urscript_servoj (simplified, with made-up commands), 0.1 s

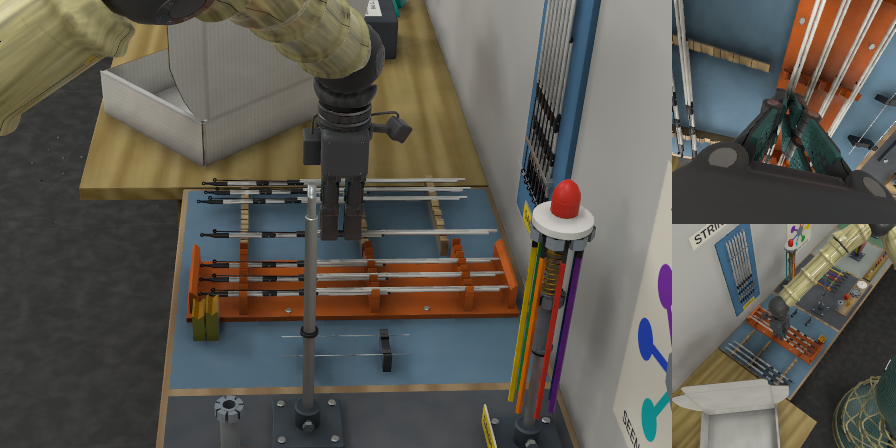R joints 129 8 48 101 -50 -55 69, 684 94 74, 0 0 -100, -7 -100 0, 7. Torso joints 421. Camera 516 -1053 820, 12 83 -54, 99 -12 3
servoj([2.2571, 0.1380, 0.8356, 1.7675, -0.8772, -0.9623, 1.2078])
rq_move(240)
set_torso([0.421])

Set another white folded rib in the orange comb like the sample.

servoj([2.2466, 0.1317, 0.8260, 1.7683, -0.8841, -0.9469, 1.2070])
rq_move(254)
